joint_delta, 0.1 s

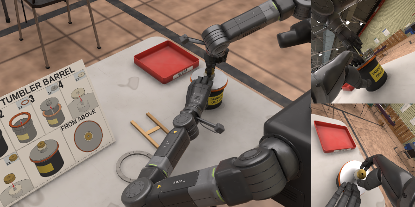R joints 130 20 -119 99 85 -91 126, 544 -138 144, -1 0 -100, 58 -81 0, 33, tips 15 22 124, 24 70 125, 5 70 125, -10 42 56, -22 41 51. L joints 60 34 -73 109 -10 -9 65, 501 -83 85, 40 -69 -60, -28 53 -80, 60, tips 15 -9 125, 20 -84 125, 3 -85 125, -12 -85 122, -27 -87 109. Torso joints 164. Base. Camera -256 828 1062, 56 -50 -66, -66 -75 1

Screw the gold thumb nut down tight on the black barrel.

R521597497606391650279504t499498500i500501500m500502500r500499502l501499501 L516500470490515486503485t500500500i501510500m502528493r500500500l500500500 T499 B500500500
